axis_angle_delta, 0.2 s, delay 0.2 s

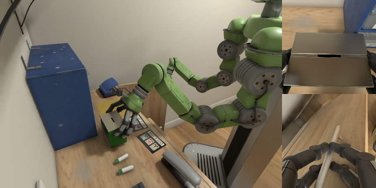R 473 -299 667, 27 51 -81, -95 1 -31, 0, tips 18 -6 146, 18 7 146, -18 7 146, -18 -6 145. L 564 391 869, 49 49 -72, 71 -71 0, 94, tips 18 55 147, 18 -55 147, -18 -55 147, -18 55 147. Camera 354 802 1279, 22 -83 -51, -97 -26 2

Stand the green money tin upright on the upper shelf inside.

right position: 0.0 0.0 0.0; rotation: 0.67 -0.74 -0.01 0.1; thumb: 0.0 0.2 -0.1; index: 0.0 -0.4 -0.2; middle: 0.0 -0.4 -0.2; ring: 0.0 0.3 -0.1
left position: -3.7 -5.0 4.2; rotation: 0.01 -0.12 -0.99 1.5; gripper: 7.9; thumb: 0.0 -3.0 -0.2; index: 0.0 4.5 -0.6; middle: 0.0 4.5 -0.5; ring: 0.0 -4.4 -0.5
